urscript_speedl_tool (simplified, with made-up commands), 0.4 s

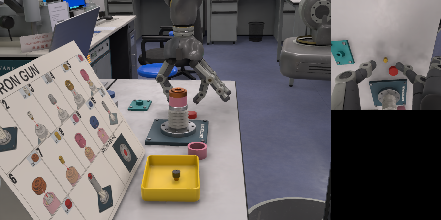R 45 376 1145, 0 100 0, 97 0 -26, 53, tips 0 -39 176, 30 121 160, 0 37 178, -30 125 157. Camera 427, -1 34 94, 100 2 0

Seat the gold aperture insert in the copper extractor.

speedl(in_tool([0.004, 0.001, 0.047, 0.00, 0.00, 0.00]), a=5)
rq_move(204)
set_thumb([0.000, 0.025, 0.000])
set_index([0.000, 0.000, 0.000])
set_middle([0.000, -0.024, 0.000])
set_ring([0.000, 0.000, 0.000])
